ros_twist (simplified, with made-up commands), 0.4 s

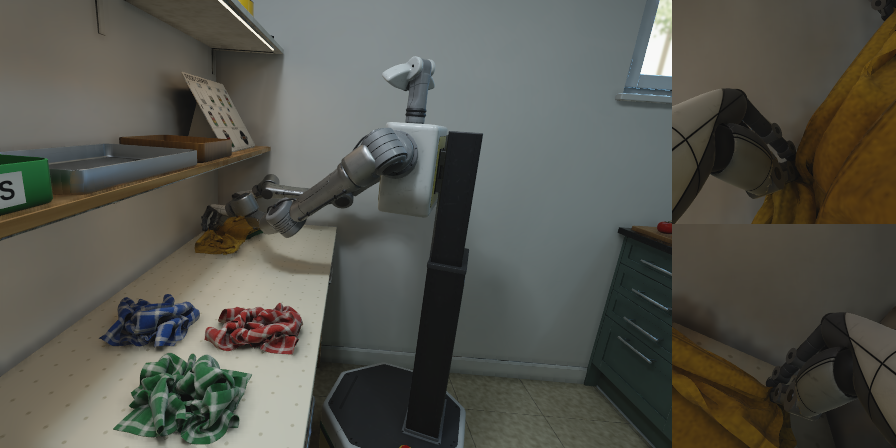R 884 -195 860, 30 10 -95, 95 10 31, 0, tips 18 47 133, 27 56 136, 2 52 135, -12 50 131. L 858 21 847, 47 15 -87, -87 23 -43, 0, tips 18 -45 133, 26 -57 137, 2 -52 135, -12 -50 131. Base. Camera -155 1255 1313, 33 -91 -26, -93 -36 7

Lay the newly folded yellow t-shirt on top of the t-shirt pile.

right_twist: {linear: {x: 0.000, y: -0.001, z: 0.000}, angular: {x: 0.00, y: 0.00, z: 0.00}}
right_gripper: {position: 0.000}
right_thumb: {thumb_x: -0.003, thumb_y: -0.008, thumb_z: 0.006}
right_index: {index_x: 0.000, index_y: 0.003, index_z: 0.003}
right_middle: {middle_x: 0.000, middle_y: 0.004, middle_z: 0.002}
right_ring: {ring_x: 0.000, ring_y: 0.004, ring_z: 0.000}
left_twist: {linear: {x: 0.003, y: 0.000, z: -0.003}, angular: {x: 0.00, y: 0.00, z: 0.00}}
left_gripper: {position: 0.000}
left_thumb: {thumb_x: -0.001, thumb_y: 0.007, thumb_z: 0.005}
left_index: {index_x: 0.001, index_y: -0.006, index_z: 0.004}
left_middle: {middle_x: 0.000, middle_y: 0.000, middle_z: 0.000}
left_ring: {ring_x: 0.000, ring_y: -0.004, ring_z: 0.001}
cmd_vel: {linear: {x: 0.000, y: 0.000}, angular: {z: 0.000}}
